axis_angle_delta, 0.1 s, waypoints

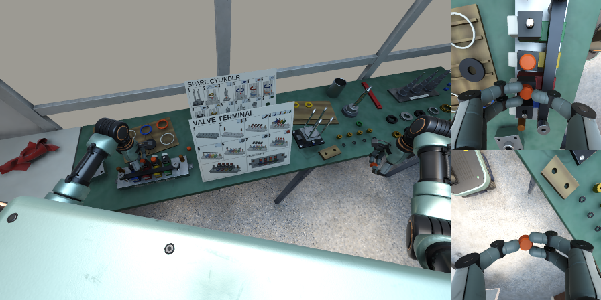R 520 -509 141, 0 0 -100, 97 -22 0, 12, tips 0 -17 130, 12 13 131, -12 12 131. L 403 417 95, 3 1 -100, -93 -38 -3, 12, tips 0 17 130, 12 -13 131, -12 -12 131. Base. Camera 119 11 788, 50 8 -86, 17 -99 0

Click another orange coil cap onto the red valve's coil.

right position: 0.1 0.0 -0.1; rotation: -0.01 -0.10 -1.00 0.7; gripper: 0.0; thumb: 0.0 0.5 -0.2; index: 0.0 -0.6 -0.3; middle: 0.0 -0.5 -0.3
left position: 0.1 0.0 0.1; rotation: 0.00 0.19 0.98 0.5; gripper: 2.2; thumb: 0.0 0.5 0.0; index: 0.0 -0.6 0.0; middle: 0.0 -0.6 0.0
base: 0.0 0.0 0.0
